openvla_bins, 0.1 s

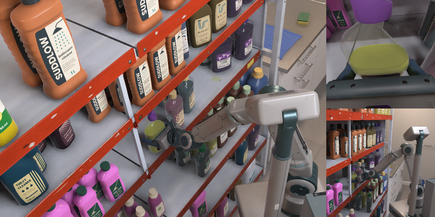R -42 99 1580, -66 -9 75, 62 -62 48, 94. Camera 2370, -12 -69 -71

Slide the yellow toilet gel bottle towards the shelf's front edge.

128 128 128 128 128 128 196
